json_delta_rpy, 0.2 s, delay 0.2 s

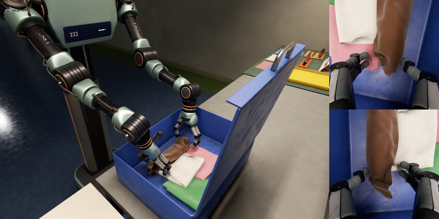R 621 -84 857, 8 30 -95, 99 9 12, 70, tips 0 -44 145, 12 43 146, -12 43 146. L 619 110 857, 14 -23 -96, -99 -8 -12, 70, tips 0 44 145, 12 -43 146, -12 -43 147. Base. Camera 999 -457 1458, -57 63 -54, 74 67 0

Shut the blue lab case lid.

{"left": {"position": {"x": 0.1, "y": 0.1, "z": 0.6}, "grip": 0.56}}
